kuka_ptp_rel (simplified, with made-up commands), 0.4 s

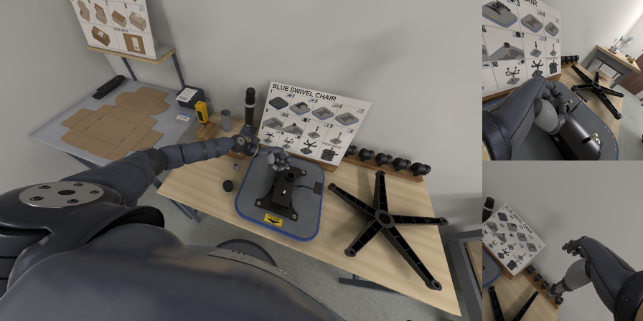R joints 63 86 -33 110 94 -62 5, 510 -386 534, 33 12 -94, 88 32 35, 94, tips 15 -8 124, 21 101 125, 4 101 125, -13 102 122, -27 99 105. L joints 40 32 -66 83 115 -33 -4, 491 -27 158, -41 -76 -50, -87 49 -2, 0, tips 18 -39 106, 19 -54 107, 6 -44 64, -10 -42 58, -22 -42 52. Torso joints 729. Base. Head 21 57. Camera 116 25 728, 51 20 -84, 36 -93 0

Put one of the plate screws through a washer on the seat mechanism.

R: GRIP(94.0)
L: PTP_REL {A1 -10.30, A2 -0.48, A3 11.83, A4 -6.42, A5 16.02, A6 -15.83, A7 -14.31}
L: GRIP(0.2)
